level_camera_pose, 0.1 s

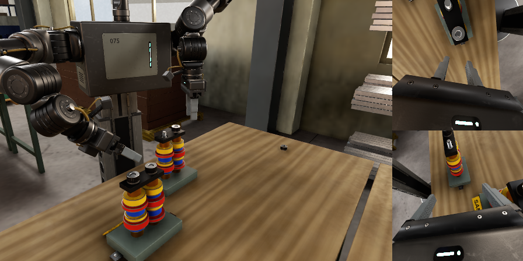R -193 331 664, 47 67 58, 78 0 -63, 110. L -9 287 857, 0 100 0, -29 0 96, 40. Base. Camera 518, 1 37 93, 100 -2 0
R452583416547567558578500437110 L498572464500600500471500596040 B500500500

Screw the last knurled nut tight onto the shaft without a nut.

L509572470500600500442500581046
